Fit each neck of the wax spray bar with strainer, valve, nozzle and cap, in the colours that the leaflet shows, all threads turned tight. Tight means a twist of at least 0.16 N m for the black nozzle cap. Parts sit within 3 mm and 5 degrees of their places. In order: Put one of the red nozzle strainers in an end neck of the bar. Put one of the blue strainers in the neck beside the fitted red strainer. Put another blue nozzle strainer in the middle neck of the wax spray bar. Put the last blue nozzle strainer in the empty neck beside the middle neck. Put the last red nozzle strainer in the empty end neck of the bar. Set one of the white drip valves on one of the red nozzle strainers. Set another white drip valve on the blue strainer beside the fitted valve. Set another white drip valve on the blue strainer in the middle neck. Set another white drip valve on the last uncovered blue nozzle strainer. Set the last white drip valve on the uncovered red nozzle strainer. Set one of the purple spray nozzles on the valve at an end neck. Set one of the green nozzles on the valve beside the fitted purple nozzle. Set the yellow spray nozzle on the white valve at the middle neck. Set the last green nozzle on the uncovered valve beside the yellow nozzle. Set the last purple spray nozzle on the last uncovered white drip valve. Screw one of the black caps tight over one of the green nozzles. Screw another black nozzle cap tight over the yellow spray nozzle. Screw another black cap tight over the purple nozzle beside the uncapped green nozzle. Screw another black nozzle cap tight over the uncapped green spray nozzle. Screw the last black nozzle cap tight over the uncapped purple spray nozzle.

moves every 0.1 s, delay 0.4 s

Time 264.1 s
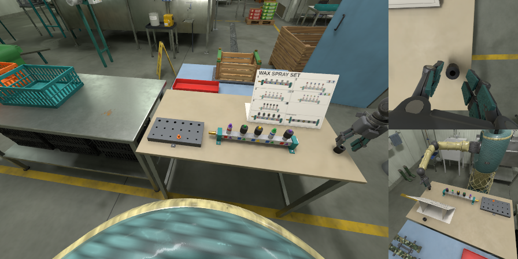C548 R684646359500600500590501456052e682569239

R498507499
R498515499
R499518500
R500518500
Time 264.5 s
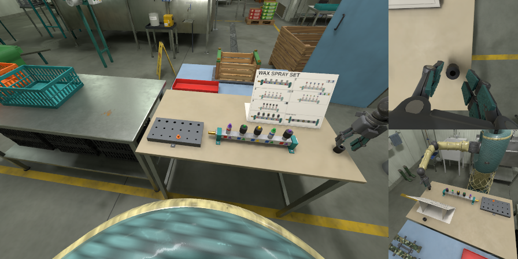C548 R683646359500600500590500456052e681569239

R500517500
R500514499
R500508499
hold
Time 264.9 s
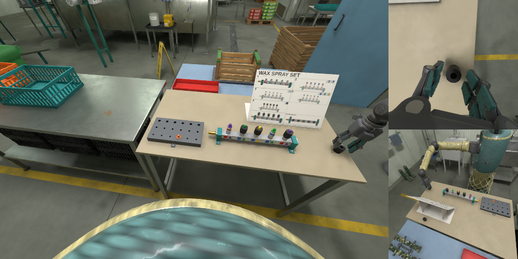C548 R683653358500600500590500456052e682570240

hold
R500499500500500500468
hold
hold
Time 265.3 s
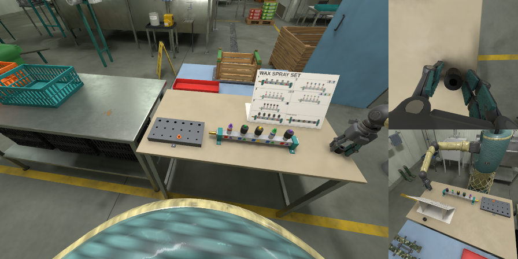C548 R684657358500600500590500456052e683571240

hold
hold
hold
R499496500
